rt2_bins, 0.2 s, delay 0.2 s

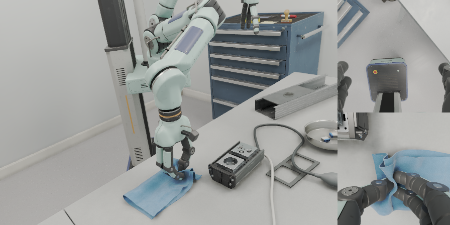R 86 -874 786, 1 0 -100, -75 -66 -1, 0, tips 0 -10 177, 15 8 178, -15 8 178. L 522 -105 1027, 0 0 -100, 0 -100 0, 152, tips 0 92 177, 15 -91 178, -15 -91 178. Camera 109 -1501 1273, -4 90 -43, 99 -2 -13

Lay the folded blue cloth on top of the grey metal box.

0 131 131 142 128 128 128 255 128 128 128 128 128 128 128 128 128 128 128 128 128 128 128 0 128 128 128 128 128 128 128 128 128
